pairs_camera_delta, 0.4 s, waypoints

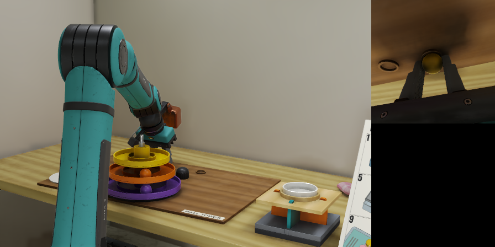R -67 112 1786, 22 79 58, -87 -11 49, 29. Camera 507, 1 -98 -21

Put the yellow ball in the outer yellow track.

position x=+1 y=-93 z=-90 rotation rx=-0.1 ry=-6.7 rz=-1.6 grip=-2
